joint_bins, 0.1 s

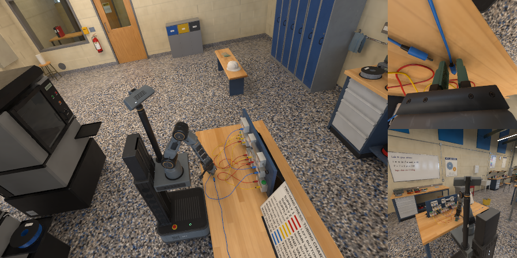R joints 13 21 142 44 17 -105, 358 -29 21, 13 17 -98, -77 64 1, 20. Torso joints 470. Base. Camera 323 -980 1327, -3 76 -65, 98 -9 -15

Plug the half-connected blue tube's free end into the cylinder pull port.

128 130 128 131 127 124 54 128 128 128 128
